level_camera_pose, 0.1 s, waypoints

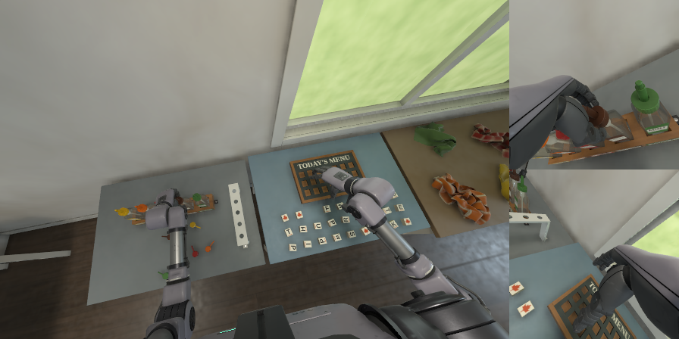R 285 697 197, 0 100 0, -60 0 80, 96, tips 15 -12 123, 26 105 124, 5 106 125, -16 106 122, -40 102 103. L -373 838 163, 1 100 0, 41 -1 -91, 41, tips 15 -18 124, 23 -75 125, 5 -75 125, -11 -40 66, -27 -38 59. Base. Camera 1789, 0 93 36, 100 0 0
R571674299500600500440500580096t500500500i500500500m500500500r500500500l500500500 L407710291501600500541499409041t500500500i500500500m500500500r500500500l500500500 B500500500

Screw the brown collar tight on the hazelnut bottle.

L407709291500600500591500458041l500500499
